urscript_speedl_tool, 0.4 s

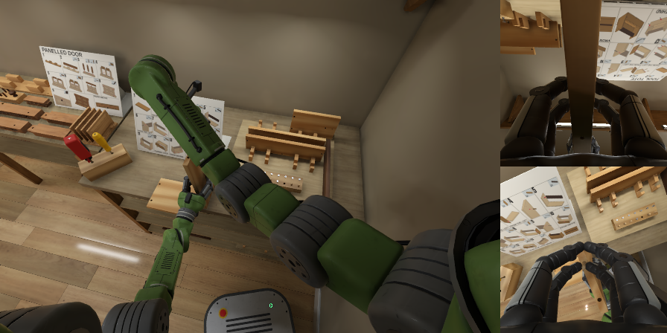R -164 531 501, 16 93 32, 84 4 -54, 0, tips 18 -5 146, 18 8 146, -18 10 147, -18 -10 147. L -177 725 446, 22 0 98, -98 0 22, 9, tips 18 12 146, 18 -13 146, -18 -12 146, -18 13 145. Base. Camera 1664, 0 83 56, 100 0 0

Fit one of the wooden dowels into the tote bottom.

speedl(in_tool([0.002, 0.000, -0.002, 0.00, 0.00, 0.00]), a=5) # right
rq_move(220) # right
set_thumb([0.000, -0.048, 0.006]) # right
set_index([0.000, 0.045, 0.007]) # right
set_middle([0.000, 0.046, 0.006]) # right
set_ring([0.000, -0.045, 0.007]) # right
speedl(in_tool([0.000, 0.000, 0.000, 0.00, 0.00, 0.00]), a=5) # left
rq_move(255) # left
set_thumb([0.000, 0.000, 0.000]) # left
set_index([0.000, 0.000, 0.000]) # left
set_middle([0.000, 0.000, 0.000]) # left
set_ring([0.000, 0.000, 0.000]) # left
set_base([0.000, 0.000, 0.000])
